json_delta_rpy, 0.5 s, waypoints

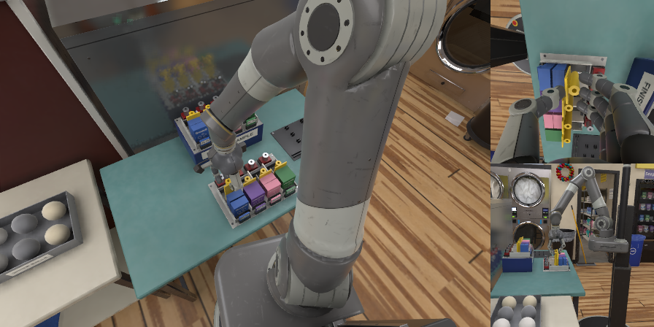R 414 89 1006, -3 -1 -100, 96 28 -4, 23, tips 0 -24 176, 30 20 177, 0 23 179, -30 20 177. Base. Head -14 56. Camera 9 139 1704, 54 -14 -83, -25 -97 0

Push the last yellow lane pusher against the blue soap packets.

{"arm": {"position": {"x": -10.3, "y": -4.6, "z": -0.3}, "rotation": {"roll": 0.5, "pitch": -0.2, "yaw": -4.3}, "grip": 0.05, "thumb": {"thumb_x": 0.0, "thumb_y": 5.0, "thumb_z": -1.0}, "index": {"index_x": 0.0, "index_y": -0.3, "index_z": -0.1}, "middle": {"middle_x": 0.0, "middle_y": -7.0, "middle_z": -1.9}, "ring": {"ring_x": 0.0, "ring_y": -0.3, "ring_z": -0.1}}}
